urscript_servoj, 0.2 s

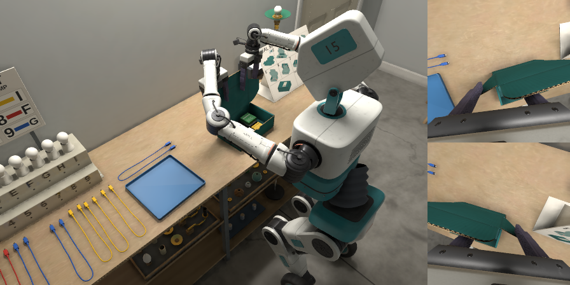R joints 107 20 -84 59 -77 103 -144, 562 -123 950, 0 12 -99, 12 -99 -12, 94. L joints 103 15 -78 57 -82 105 -142, 563 93 948, 0 -12 -99, -12 -99 12, 94. Torso joints 203. Base. Camera -308 919 1858, 54 -48 -69, -71 -71 -6
servoj([1.8591, 0.3501, -1.4728, 1.0378, -1.3354, 1.7926, -2.5152]) # right
rq_move(67) # right
servoj([1.8051, 0.2669, -1.3636, 0.9968, -1.4314, 1.8324, -2.4768]) # left
rq_move(67) # left
set_torso([0.203])
set_base([0.000, 0.000, 0.0000])

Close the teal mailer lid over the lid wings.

servoj([1.8779, 0.3787, -1.5094, 1.1008, -1.2934, 1.7606, -2.3252]) # right
rq_move(101) # right
servoj([1.8024, 0.2929, -1.3611, 1.0629, -1.4164, 1.8260, -2.2763]) # left
rq_move(101) # left
set_base([0.000, 0.000, -0.0002])
